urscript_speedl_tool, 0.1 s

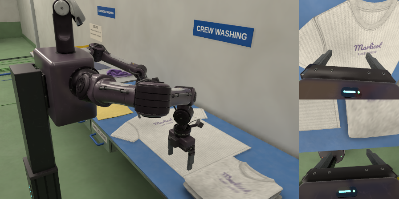R 138 637 874, 0 100 0, 56 0 -83, 110. L 4 720 1473, 18 98 4, 89 -18 42, 110. Base. Camera 1629, 1 39 92, 100 -2 0

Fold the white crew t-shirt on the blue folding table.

speedl(in_tool([0.000, 0.000, 0.000, 0.00, 0.00, 0.00]), a=5) # right
rq_move(0) # right
speedl(in_tool([0.219, -0.073, -0.080, 0.32, 0.12, -0.32]), a=5) # left
rq_move(0) # left
set_base([0.000, 0.000, 0.00])
